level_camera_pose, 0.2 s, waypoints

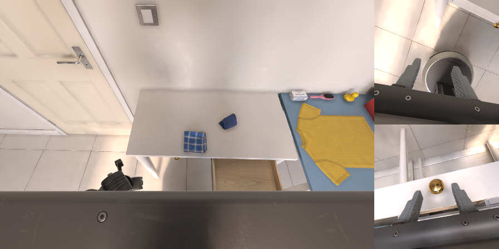R 322 919 36, 2 73 69, -100 0 3, 56. L -239 763 135, -5 98 20, 99 3 13, 59. Base. Head 0 60. Camera 1626, 0 87 50, 100 0 0
R581730259502573569400500503056 L440691284495598520599503513059 B500500500 E500500

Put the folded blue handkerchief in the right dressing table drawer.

R580720256502571570400500503056 L440691284495598520599502513059
